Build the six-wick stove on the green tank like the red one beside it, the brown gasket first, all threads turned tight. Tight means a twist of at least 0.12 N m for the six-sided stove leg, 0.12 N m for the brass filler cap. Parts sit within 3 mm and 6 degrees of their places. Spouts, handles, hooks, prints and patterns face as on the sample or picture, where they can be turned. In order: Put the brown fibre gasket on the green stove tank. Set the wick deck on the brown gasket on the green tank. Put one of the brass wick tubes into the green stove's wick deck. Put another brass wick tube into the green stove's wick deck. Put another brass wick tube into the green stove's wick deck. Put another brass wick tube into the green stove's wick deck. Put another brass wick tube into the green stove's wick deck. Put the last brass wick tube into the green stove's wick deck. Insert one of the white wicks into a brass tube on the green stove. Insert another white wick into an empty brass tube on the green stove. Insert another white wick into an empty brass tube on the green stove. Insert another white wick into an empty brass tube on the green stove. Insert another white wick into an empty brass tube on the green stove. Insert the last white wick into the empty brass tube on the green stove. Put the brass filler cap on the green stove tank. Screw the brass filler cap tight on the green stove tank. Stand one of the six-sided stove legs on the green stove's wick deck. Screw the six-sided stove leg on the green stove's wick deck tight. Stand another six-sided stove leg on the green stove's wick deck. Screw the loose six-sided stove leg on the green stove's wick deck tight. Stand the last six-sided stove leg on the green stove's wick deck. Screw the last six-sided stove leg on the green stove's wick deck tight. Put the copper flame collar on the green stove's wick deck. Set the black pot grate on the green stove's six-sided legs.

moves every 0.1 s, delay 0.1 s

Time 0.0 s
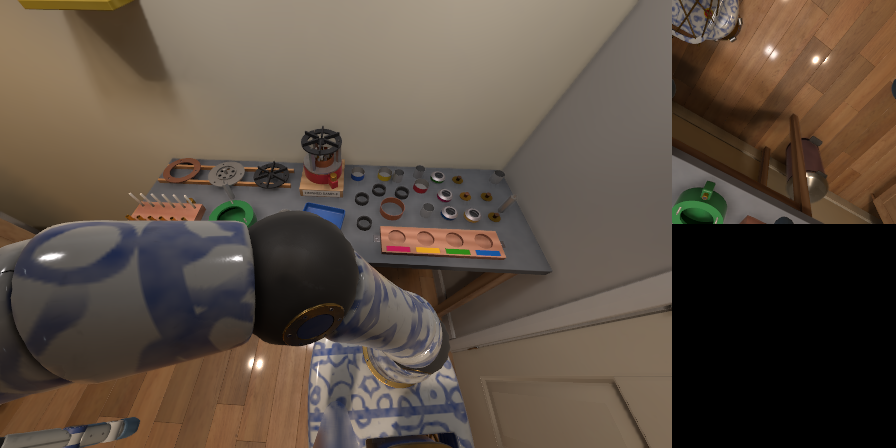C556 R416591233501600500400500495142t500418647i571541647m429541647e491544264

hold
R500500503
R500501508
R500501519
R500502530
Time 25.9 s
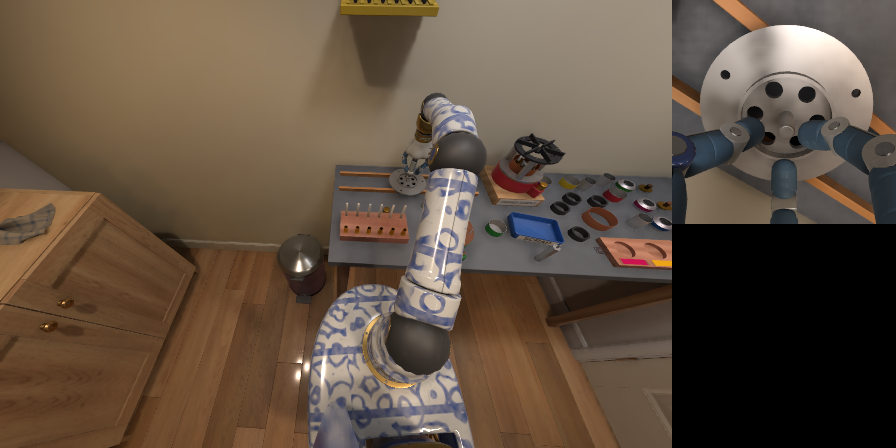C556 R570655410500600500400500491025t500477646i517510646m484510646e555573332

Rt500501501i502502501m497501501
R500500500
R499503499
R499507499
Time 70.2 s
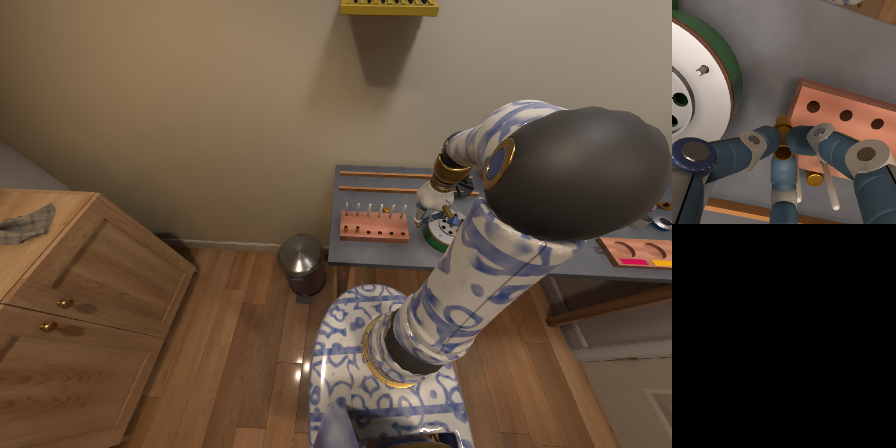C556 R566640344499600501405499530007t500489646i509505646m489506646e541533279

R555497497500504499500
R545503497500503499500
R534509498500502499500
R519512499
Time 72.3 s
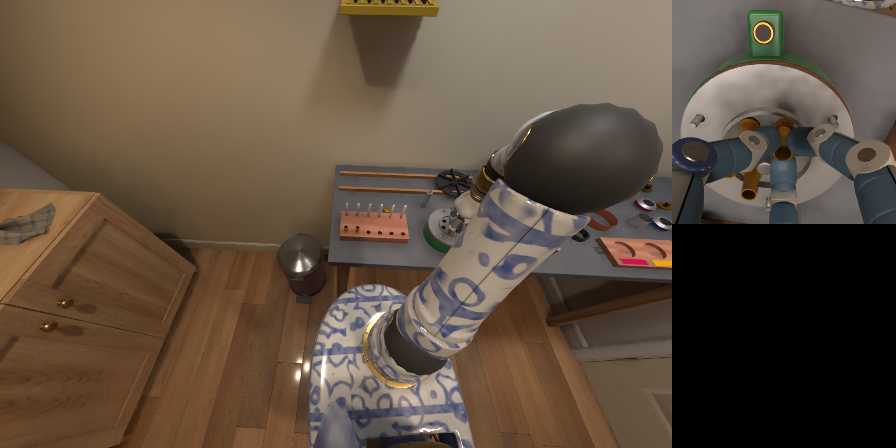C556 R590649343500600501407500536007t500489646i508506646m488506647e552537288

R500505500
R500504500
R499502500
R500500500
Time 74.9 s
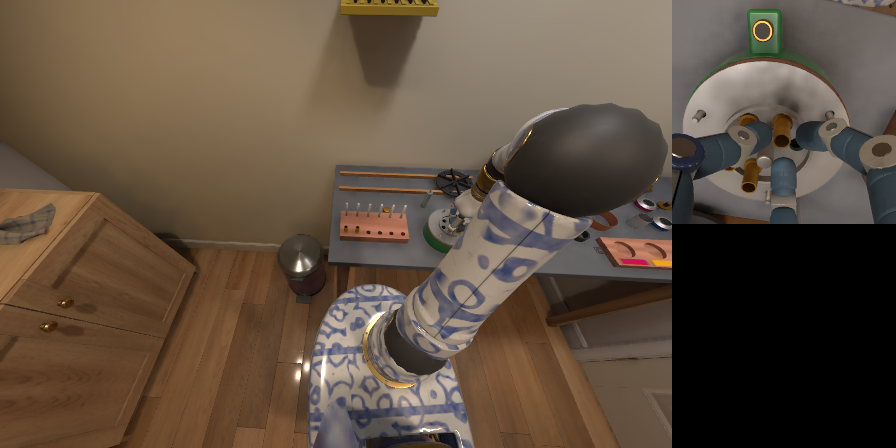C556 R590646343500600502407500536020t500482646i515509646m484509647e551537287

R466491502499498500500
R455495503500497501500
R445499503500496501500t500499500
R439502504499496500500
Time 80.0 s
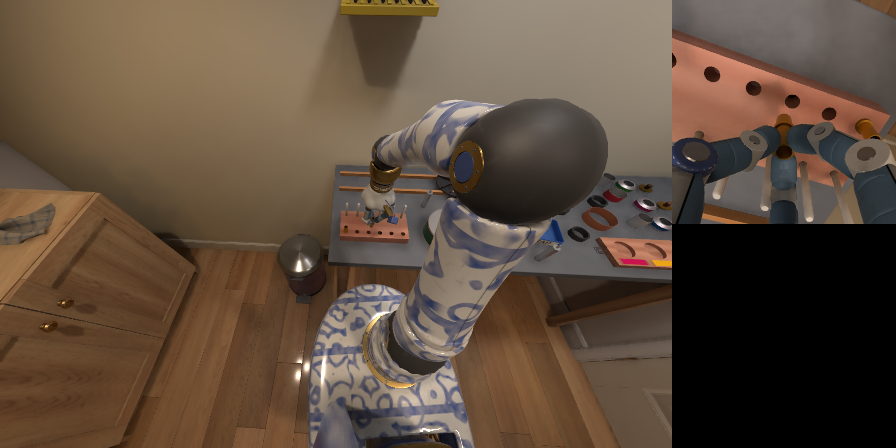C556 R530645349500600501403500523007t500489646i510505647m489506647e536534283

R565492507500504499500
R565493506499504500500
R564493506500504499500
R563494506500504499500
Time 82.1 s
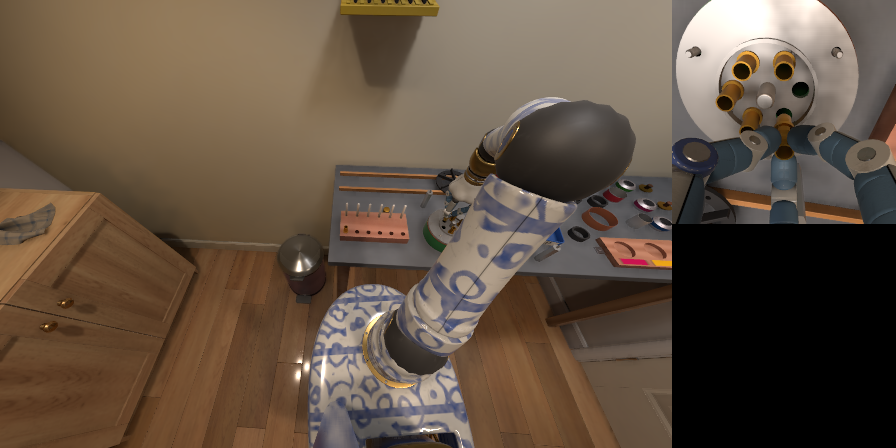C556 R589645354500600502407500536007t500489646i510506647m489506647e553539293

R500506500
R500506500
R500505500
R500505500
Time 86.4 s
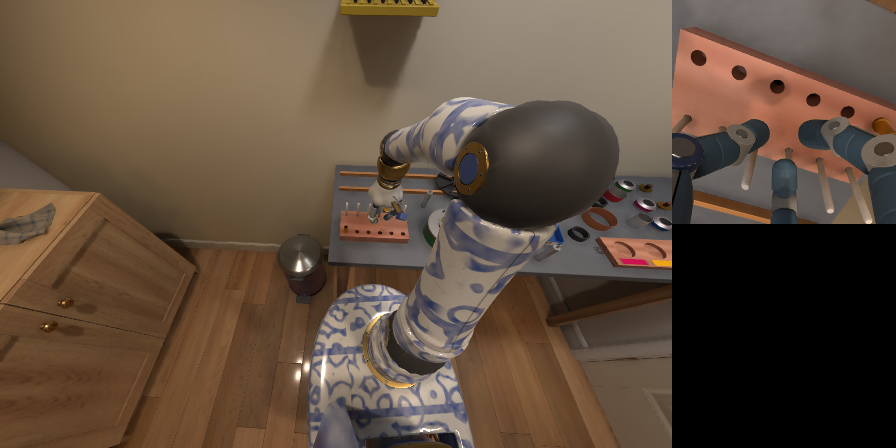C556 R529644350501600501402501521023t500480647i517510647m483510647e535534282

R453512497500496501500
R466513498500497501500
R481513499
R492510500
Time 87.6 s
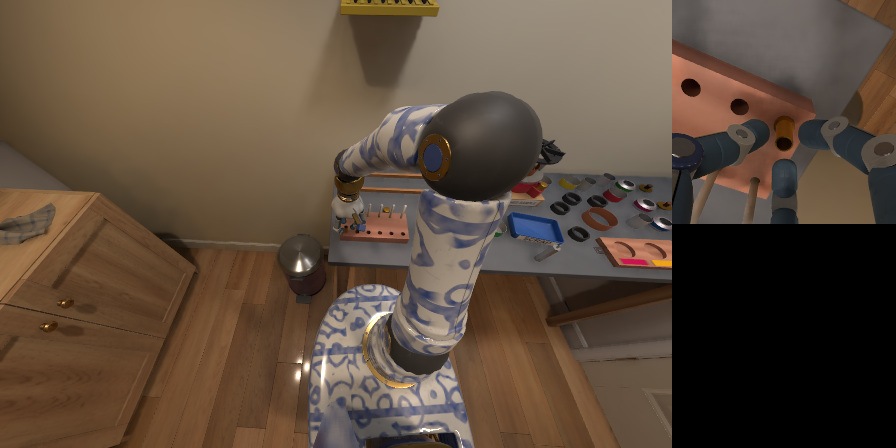C556 R506655348500600500401500515023t500480647i517510647m483510647e531537292

R500502500
hold
Rt500506500i496497500m505497500
hold
Rt500506500i496497500m505497500
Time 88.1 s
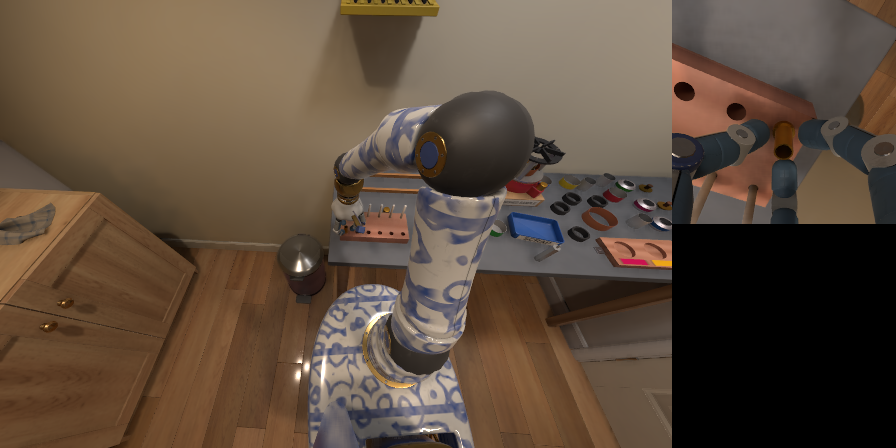C556 R506656348500600500401500515022t500481647i516510647m484510647e530537293

Rt500506499i495498500m505496499
Rt500506500i495498500m505497500
Rt500504500i495498500m503498500
Rt500503498i497498498m504497497
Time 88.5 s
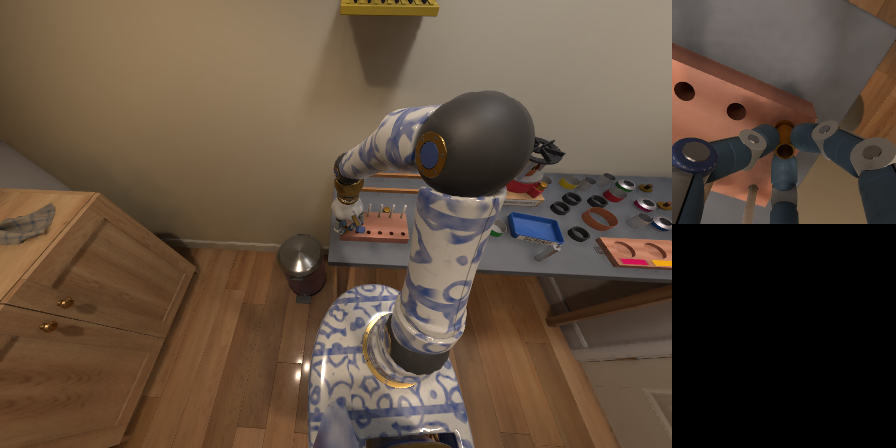C556 R506656348500600500401500515010t500488647i512507647m488507647e530537293

Rt500507496i492495495m510494494
Rt500510493i488492491m515491490
Rt500509495i489494493m513492492
Rt500507496i491496495m511494494
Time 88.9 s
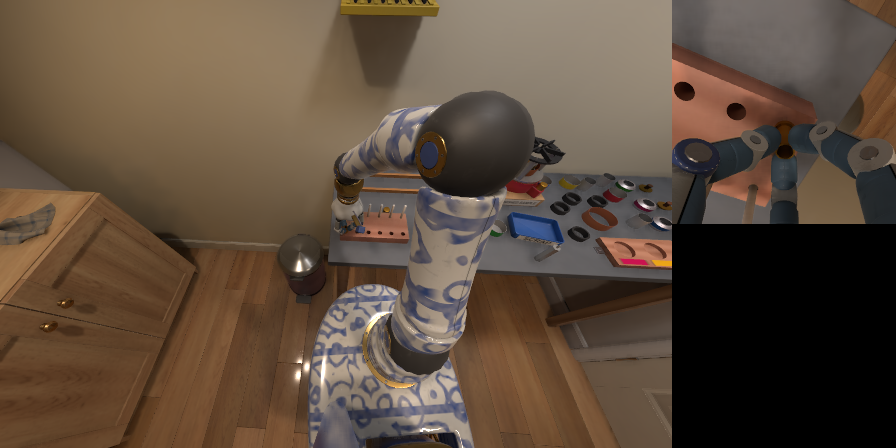C556 R506656348500600500401500515007t500489647i511506646m489506647e530537293

Rm510494494
hold
hold
R500495500
R501490500
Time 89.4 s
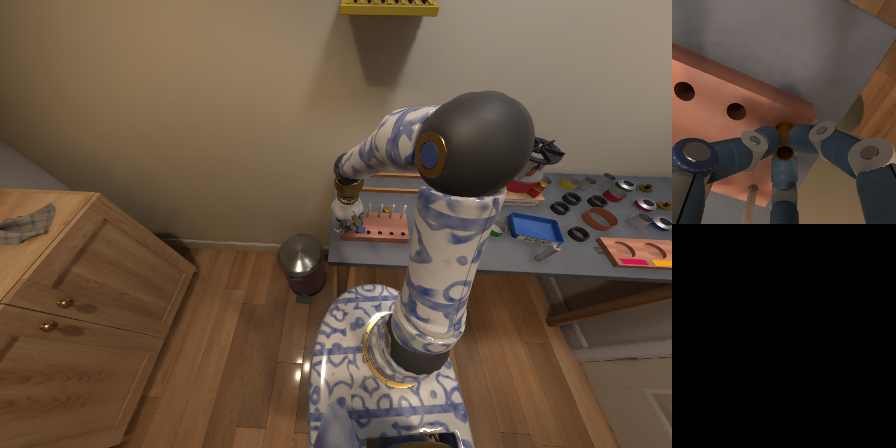C556 R506656348500600500401500515007t500489646i510505646m489507647e530537293

R503484499
R506481500
R517481500499501500500
R530484500499503500500
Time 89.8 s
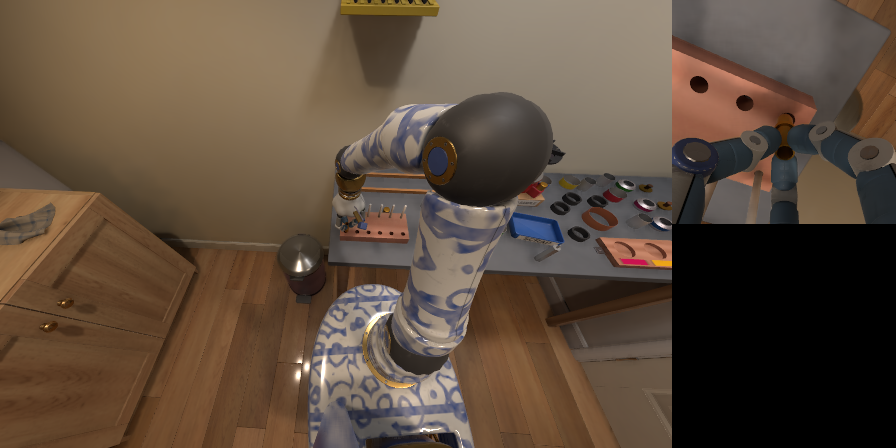C556 R508650348500600500401500515007t500489646i510505646m489507647e531536289

R544488500500504500500
R554490500500504500500
R560492500500505500500i491497495m511492493
R562493500500505500500t500509496i489496495m512491493
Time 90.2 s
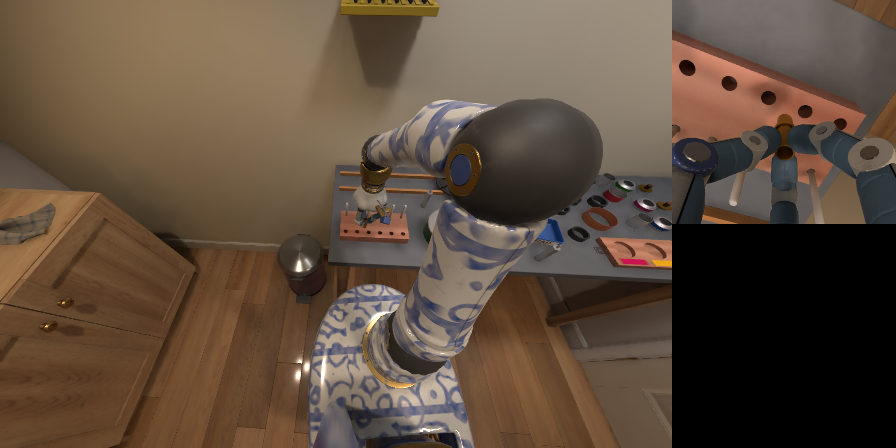C556 R525645348500600500402500520007t500489646i510505646m489507647e535534282

R561494500500505499500t500510495i488495493m514491491
R561494500500505499500i487495493m515491491
R562494501500505499500
R562494501500504499500
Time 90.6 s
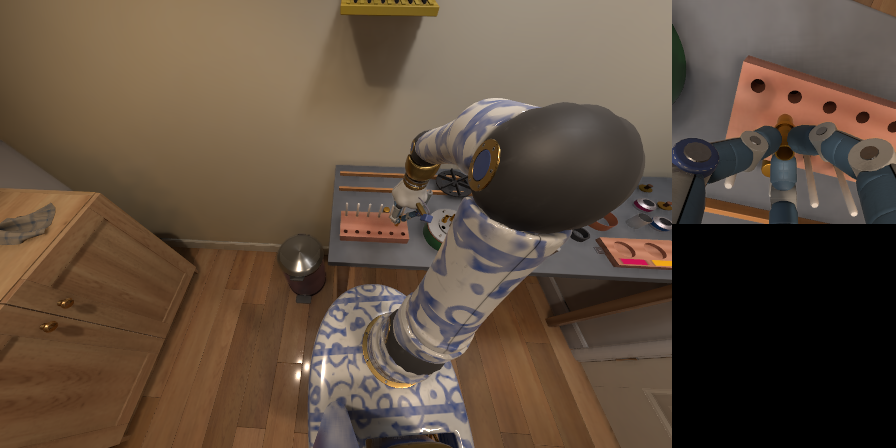C556 R550642348499600500404499527007t500489646i510506646m489506647e539534281

R559496500499504499500i488495494
R556498500500505499500
R546502500500504499500
R536505500500503499500t500508496i490496495m513492493
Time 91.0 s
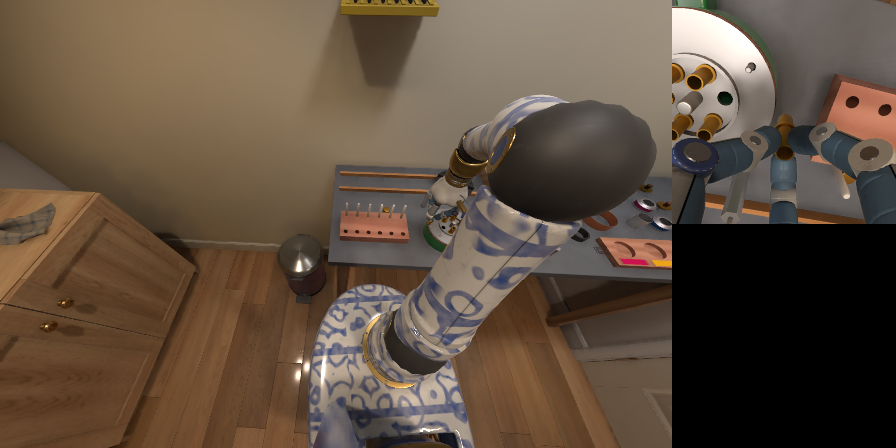C556 R575640348499600500406499534007t500489646i510506646m489506647e546535285

R522507501t500510495i489495494m514492492
R511508501500501499500t500507497i492497496m511493494
R504505500
hold
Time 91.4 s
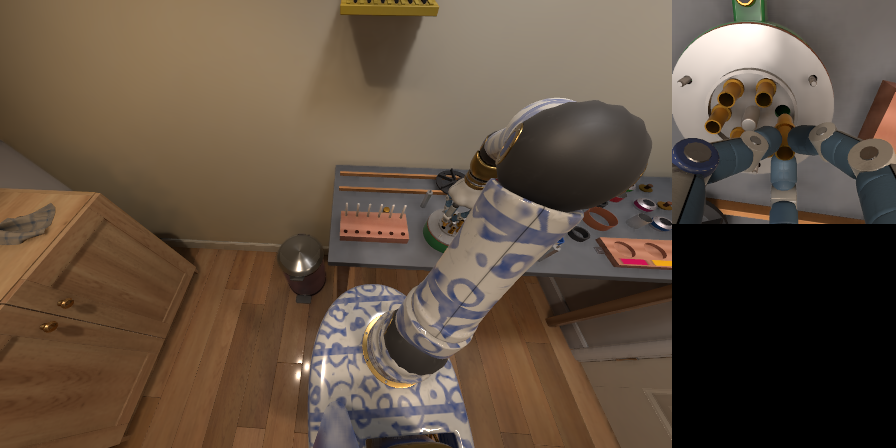C556 R586643348499600500407500536007t500489646i510506646m489506647e550537289

hold
hold
R499500500
R499502500501500499500
R499504500502500499500
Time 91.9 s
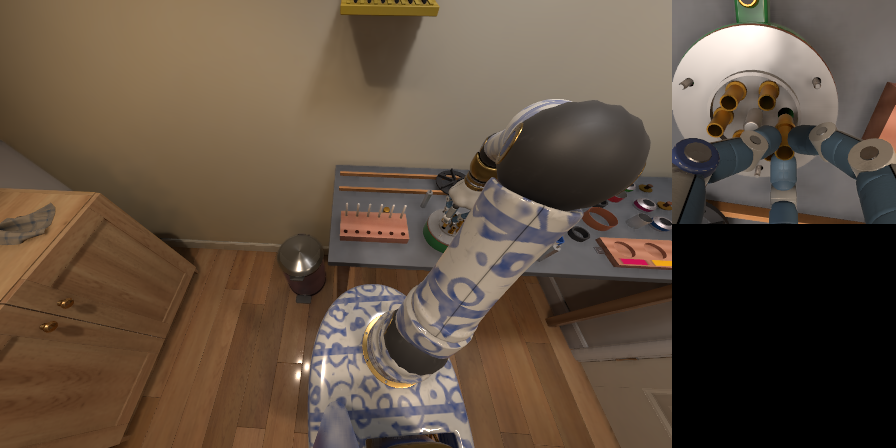C556 R586644348500600500407500536007t500489647i510506646m489506647e550537289

R499505500502500499500
R499506499
R499506500
R500505500
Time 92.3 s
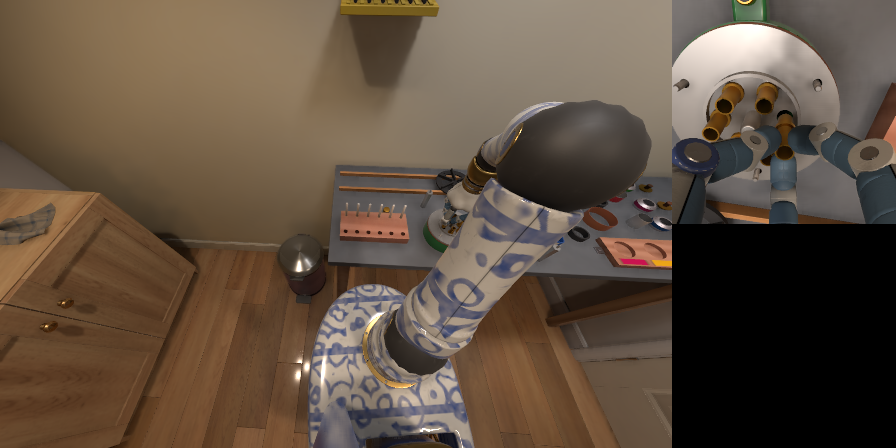C556 R586646348501600502407501536007t500489647i510506646m489506647e550537289

R500505500
R500505500
R500505500
R500505500
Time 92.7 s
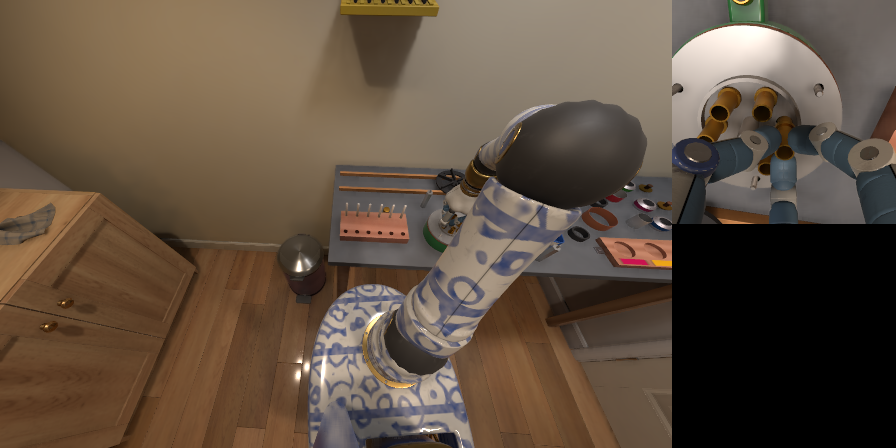C556 R586648348501600502407501536007t500489647i510506646m489506647e551538290

R500505500t499507496i493497496m512493493
R500505500
R500504500
hold
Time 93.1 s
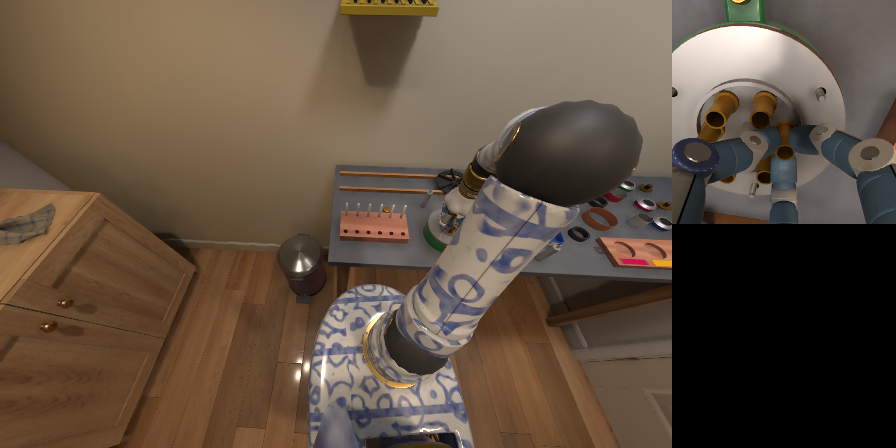C556 R586650348501600502407501536007t500489646i510506646m489506647e551538291

R500500500t499508496i491496496m513493492
Rt499509496i490496495m513492492
Rt499509496
Rt499509496m513492492
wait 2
Rt499507496i492496496m511493493
Rt500503499i496498499m505497498
Rt500499500i501500500m499500500
Rt500499500i501501500m499501500
Rt500498500i502501500m499501500
Rt500498500i502502500m498501500
Rt500496500i503502500m497502500
hold
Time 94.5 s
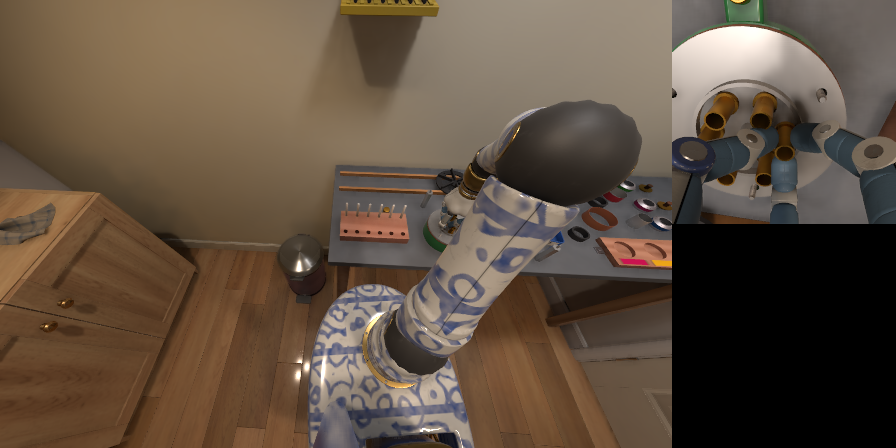C556 R586651348501600502407501536012t500487647i513507646m487508647e551538291

Ri501501500
hold
hold
R500498500
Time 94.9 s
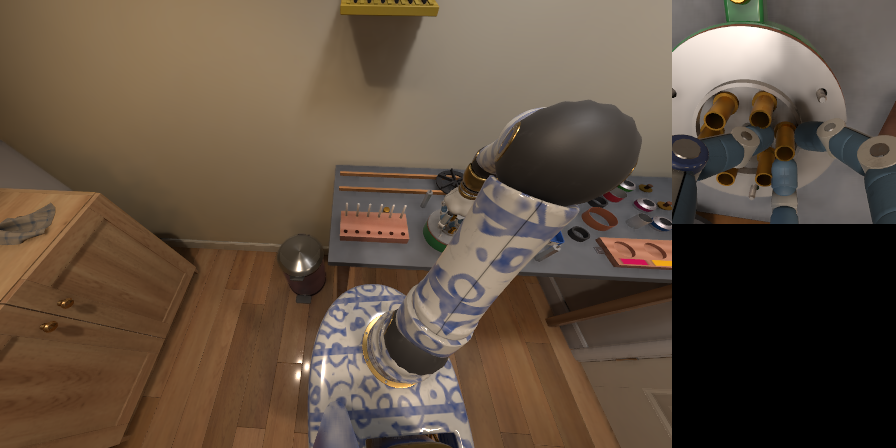C556 R586651348501600502407501536018t500484647i514508646m485509647e552538291

R500496500
R500492500
R499488500t500499500i501500500
R494484502
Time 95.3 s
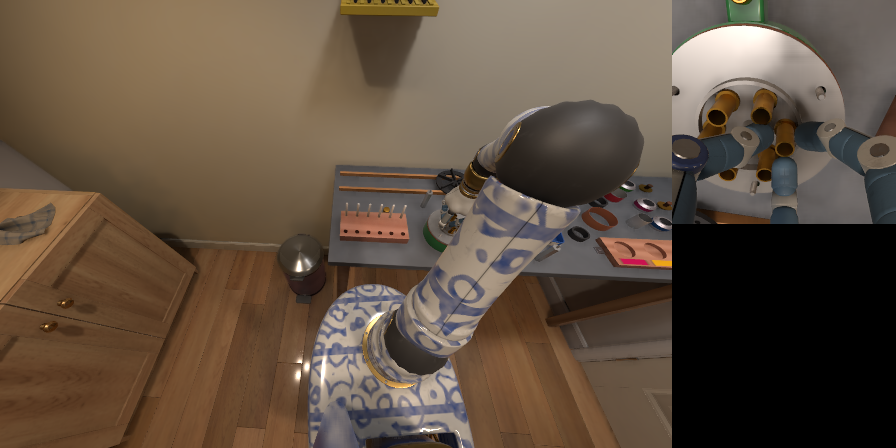C556 R586649348501600502407501536018t500484647i514509646m485509647e551538290

R486483506500499500500m500499500
R474484511500497500500
R464486516499496500500
R456488519499496501500
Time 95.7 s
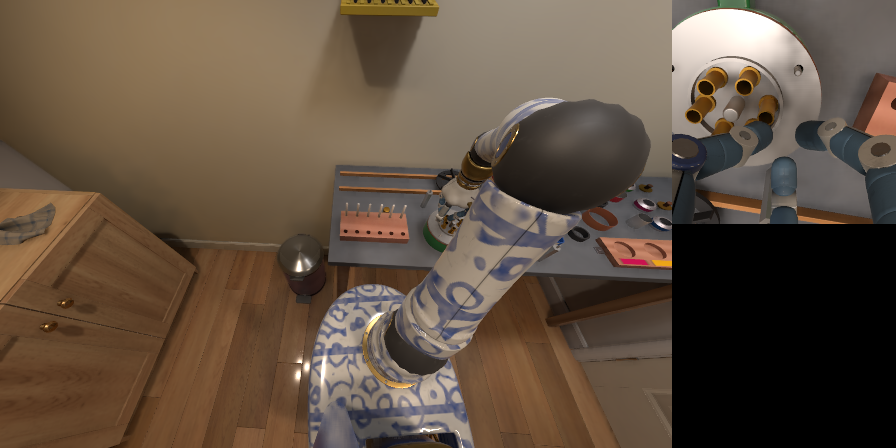C556 R580642351502600502406501535019t500483647i515509646m485509647e547536287

R453491521499495501500
R458496519499496501500
R465501516499497501500
R478505511500498501500
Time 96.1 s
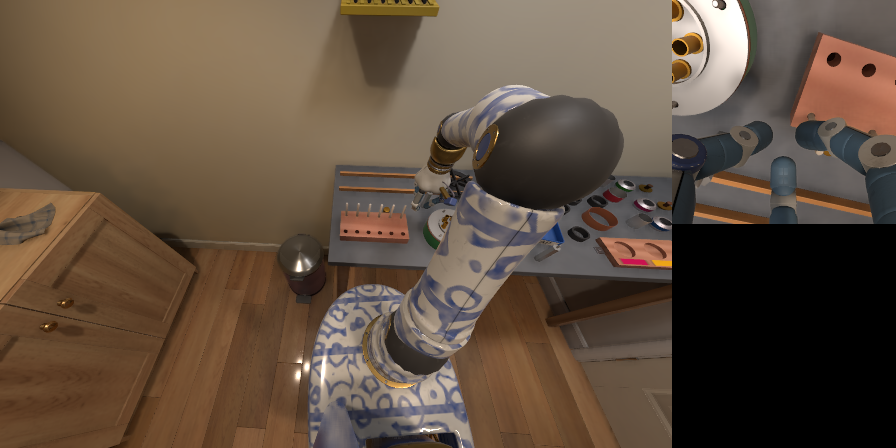C556 R562638359501600500404501529019t500483647i515509646m485508647e543536289

R489507505
R496505501
R499502500
hold
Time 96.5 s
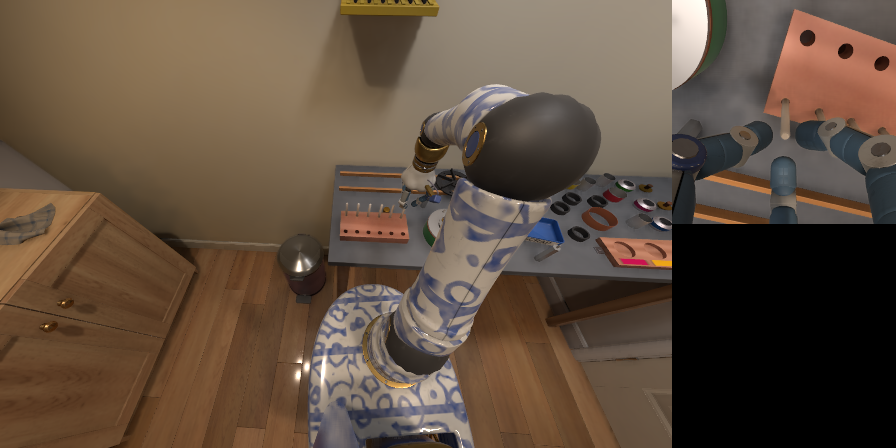C556 R555641361501600500404500527019t500483647i515509646m485508647e542537291

R500500500
hold
R500504501500499500500
R500509501
R500512501
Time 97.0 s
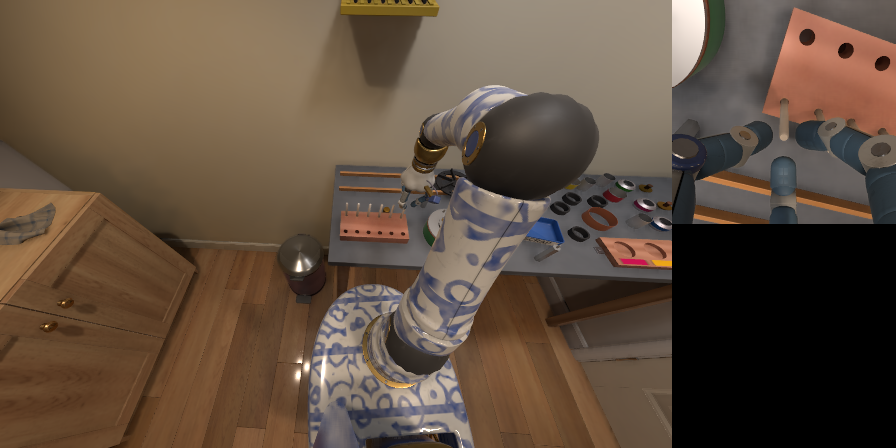C556 R555642362500600500403500526019t500483647i515509646m485508647e543537292

R500512501
R500508500
hold
hold
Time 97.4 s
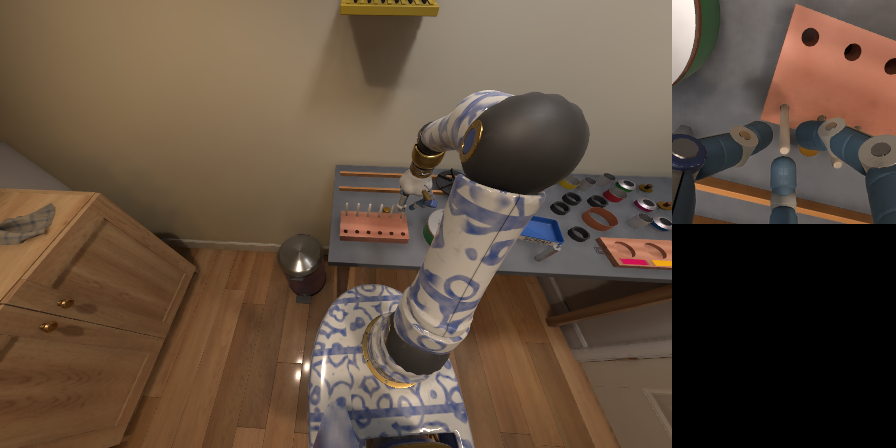C556 R555646362500600500403500526019t500483647i515509646m485508647e543538294

R500500500t500502500i499500500m502499500
Rt500505500i496498500m505498500
hold
Rt500505500i496498500m505497500
Rt500505500i496498500m505497500
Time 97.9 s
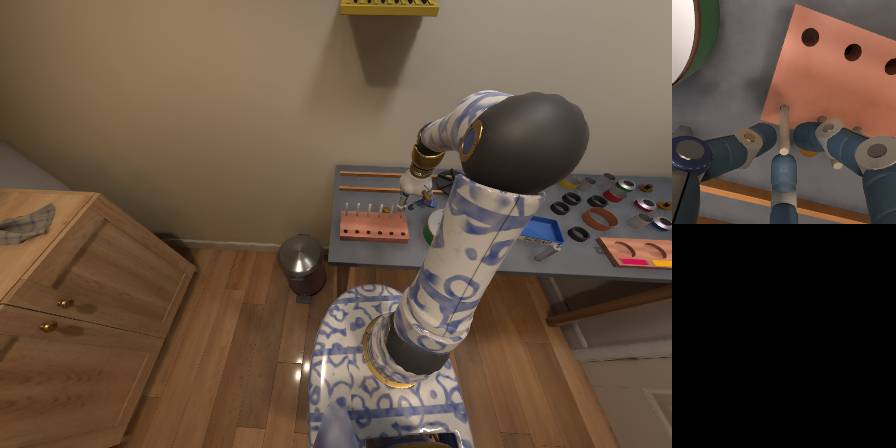C556 R555646362500600500403500526012t500486647i513507646m488507647e543538294

Rt500505500i496498500m505497500
Rt500505500i496498500m505497499
Rt500502499i497498499m504498498
Rt500507496i490494494m511494493
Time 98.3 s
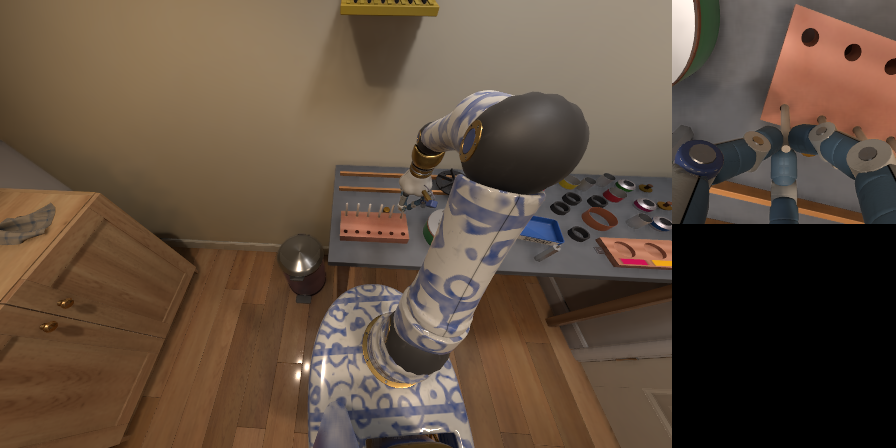C556 R555646362500600500403500526005t500491647i510506647m492505648e543538294

Rt500513491i484490488m517490487
Rt500515491i481489487m519489486
hold
Ri482490488m518490488
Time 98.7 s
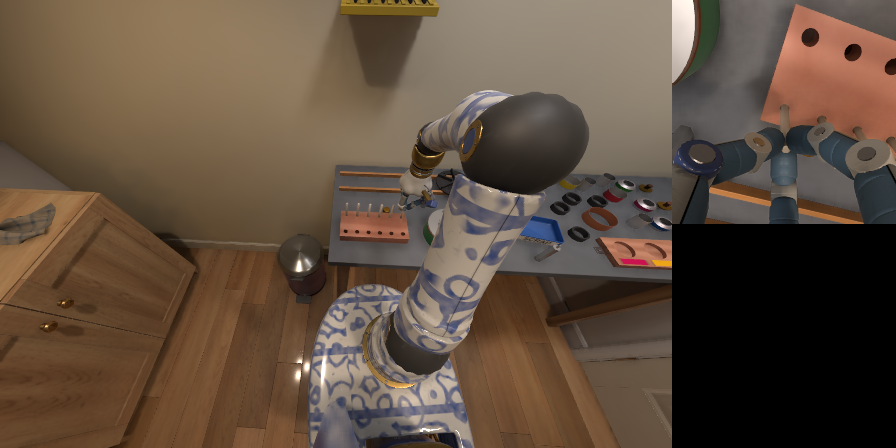C556 R555646362500600500403500526002t500492646i509505646m493504646e543538294

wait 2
R500495500
R500490500
R500483499
R502477499
R509475498500501501500
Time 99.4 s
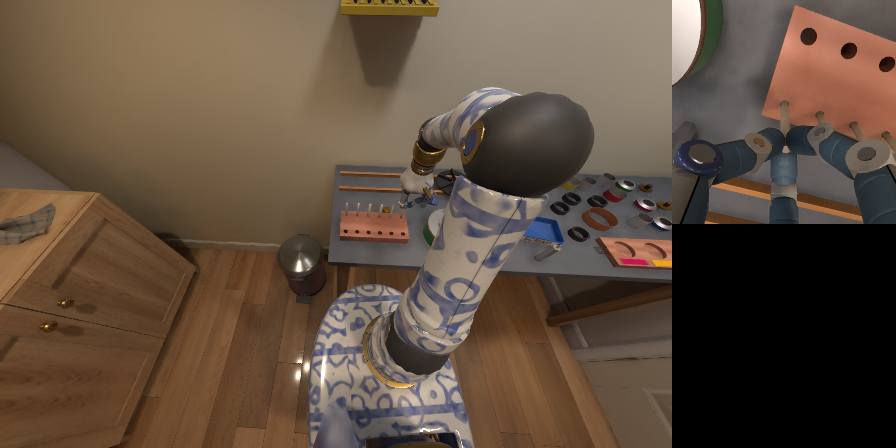C556 R555642362500600500403500526002t500492646i509505646m493504646e543538292

R518477495
R532477492499502500500
R543477489499503500500
R551478487500503500500
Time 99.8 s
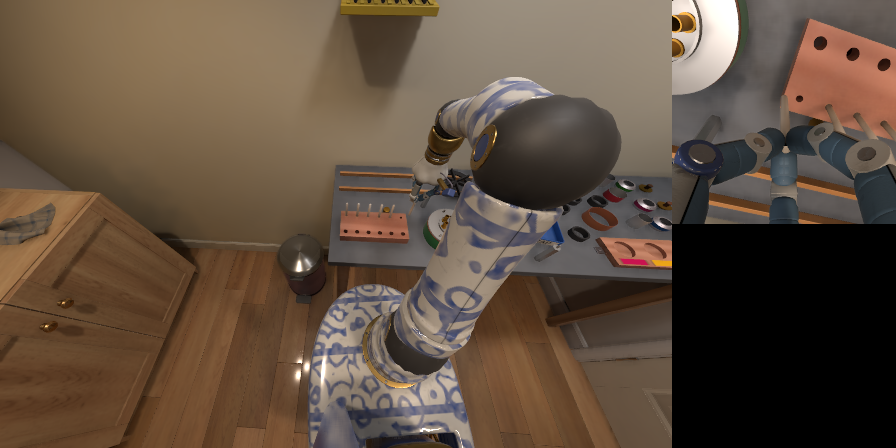C556 R563632360500600500404500528002t500492646i509505646m493504646e543536288

R554480485500503500500
R554483485500503499500
R551487486499503499500
R543495489499503499500
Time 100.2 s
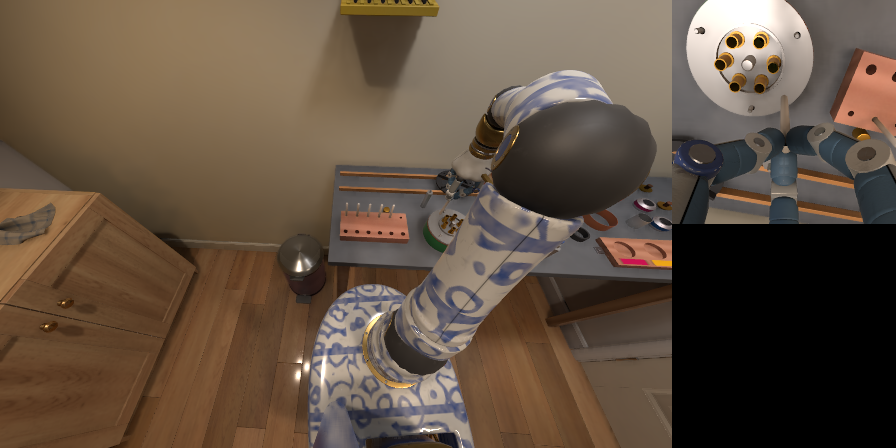C556 R585624354499600500405499532002t500492646i509505646m493504646e548536286

R533503492
R519508495500501500500
R508509498
R502506500
